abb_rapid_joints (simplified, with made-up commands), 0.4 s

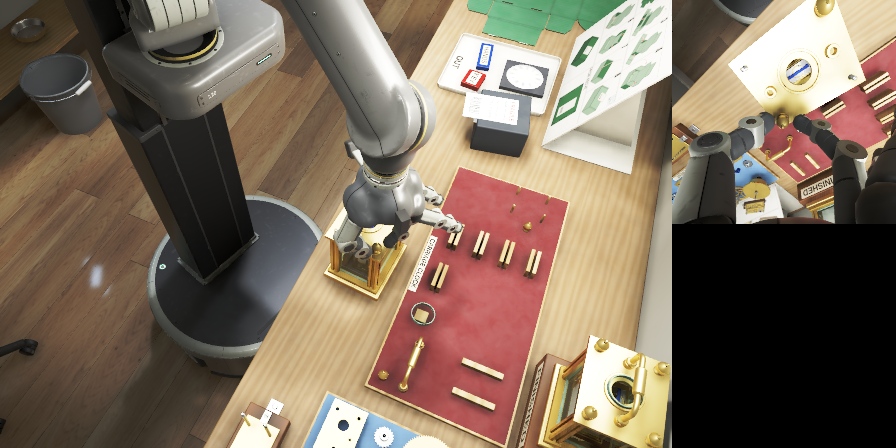R joints 19 28 17 114 -24 46 -72, 547 -35 167, 0 0 -100, 41 91 0, 22, tips 0 -24 176, 30 124 157, 0 22 178, -30 125 157. Torso joints 871. Base. Camera 799 -410 885, -38 41 -83, 75 66 -1
MoveAbsJ [18.6,27.8,17.0,114.2,-24.1,46.1,-71.8], v10, fine, tool0;
g_MoveTo 22.0;
Set_thumb [0.0,-23.6,175.7];
Set_index [30.3,124.4,156.9];
Set_middle [0.0,21.7,178.2];
Set_ring [-30.3,124.5,157.0];
Set_torso [871.4];
Set_base [0.0,0.0,0.0];

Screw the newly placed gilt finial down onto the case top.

MoveAbsJ [20.1,28.1,18.8,114.2,-25.5,46.3,-79.1], v20, fine, tool0;
g_MoveTo 9.7;
Set_thumb [0.0,-21.3,175.9];
Set_index [30.3,124.2,157.1];
Set_middle [0.0,12.4,178.3];
Set_ring [-30.3,124.4,157.1];
Set_base [-0.1,0.0,0.0];
